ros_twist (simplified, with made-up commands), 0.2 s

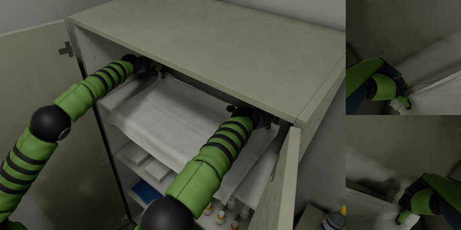R 916 -252 1265, 43 -8 -90, 89 -16 43, 0, tips 15 35 146, 23 49 143, 6 50 143. L 907 270 1266, 42 8 -90, -89 -16 -43, 3, tips 15 -35 146, 23 -53 143, 6 -53 143. Camera 209 -428 1924, 54 50 -68, 66 -75 -3

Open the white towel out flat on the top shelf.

right_twist: {linear: {x: 0.100, y: -0.005, z: -0.023}, angular: {x: 0.04, y: 0.10, z: 0.00}}
right_gripper: {position: 0.000}
right_thumb: {thumb_x: 0.000, thumb_y: 0.000, thumb_z: 0.000}
right_index: {index_x: 0.000, index_y: 0.000, index_z: 0.000}
right_middle: {middle_x: 0.000, middle_y: 0.000, middle_z: 0.000}
left_twist: {linear: {x: 0.099, y: 0.000, z: -0.025}, angular: {x: -0.03, y: 0.09, z: 0.00}}
left_gripper: {position: 0.000}
left_thumb: {thumb_x: 0.000, thumb_y: 0.000, thumb_z: 0.000}
left_index: {index_x: 0.000, index_y: 0.000, index_z: 0.000}
left_middle: {middle_x: 0.000, middle_y: 0.000, middle_z: 0.000}
